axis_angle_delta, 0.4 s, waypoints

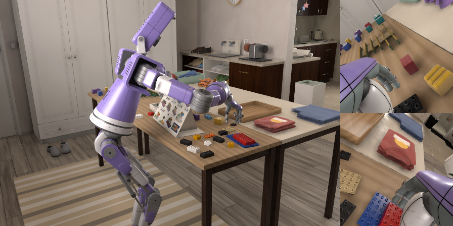R 551 -169 909, -10 -1 -99, 99 6 -10, 51, tips 15 14 124, 23 80 125, 7 79 126, -10 40 66. L 384 701 850, 0 0 -100, 20 -98 0, 68, tips 15 -4 124, 23 -85 126, 6 -89 125, -10 -40 66. Base. Camera -249 -1687 1498, 26 92 -30, 96 -28 -3

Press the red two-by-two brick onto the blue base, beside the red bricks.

right position: 1.7 6.7 8.8; rotation: -0.08 -0.70 -0.71 3.8; gripper: 4.6; thumb: 0.0 0.2 0.0; index: 0.0 -0.2 0.0; middle: 0.0 0.0 0.0; ring: 0.0 0.0 0.0
left position: 0.0 0.0 -0.2; rotation: 0.44 -0.79 -0.42 0.2; gripper: 5.0; thumb: 0.0 -0.8 0.0; index: 0.0 0.7 0.0; middle: 0.0 1.0 0.0; ring: 0.0 0.0 0.1
base: 0.1 0.0 0.0
